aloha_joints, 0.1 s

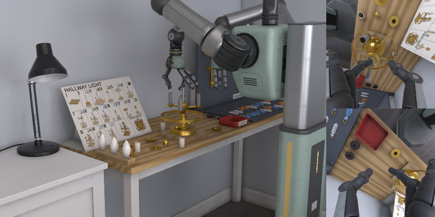R joints 131 46 -131 116 -70 20 20, 482 -277 214, 0 0 -100, -68 73 0, 37, tips 0 -28 145, 23 103 129, 0 27 146, -23 102 129. L joints 123 9 -116 95 -66 29 9, 523 10 244, 2 0 -100, 97 24 2, 36, tips 0 27 145, 23 -100 131, 0 -26 147, -23 -102 129. Torso joints 694. Base. Camera -854 1641 630, 65 -73 -23, -75 -66 0
[2.141, 0.150, -2.023, 1.659, -1.160, 0.504, 0.159, 0.29, 0.000, 0.027, 0.145, 0.023, -0.100, 0.131, 0.000, -0.026, 0.147, -0.023, -0.102, 0.129, 2.279, 0.801, -2.282, 2.019, -1.222, 0.346, 0.355, 0.29, 0.000, -0.028, 0.145, 0.023, 0.103, 0.129, 0.000, 0.027, 0.146, -0.023, 0.102, 0.129, 0.694, 0.000, 0.000, 0.000]

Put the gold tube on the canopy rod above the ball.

[2.138, 0.279, -2.093, 1.738, -1.129, 0.451, 0.091, 0.25, 0.000, 0.025, 0.145, 0.023, -0.103, 0.130, 0.000, -0.024, 0.147, -0.023, -0.102, 0.129, 2.279, 0.801, -2.282, 2.020, -1.222, 0.346, 0.356, 0.29, 0.000, -0.028, 0.145, 0.023, 0.102, 0.129, 0.000, 0.026, 0.146, -0.023, 0.102, 0.129, 0.695, 0.000, 0.000, 0.000]
